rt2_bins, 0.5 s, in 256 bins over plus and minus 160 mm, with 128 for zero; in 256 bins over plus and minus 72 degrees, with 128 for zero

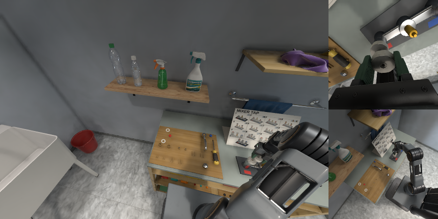R 429 -310 147, 0 1 -100, -35 -94 -1, 42. Base. Camera 22 184 808, 72 16 -68, 21 -98 0

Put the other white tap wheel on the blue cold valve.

0 132 36 142 128 128 127 166 128 128 128
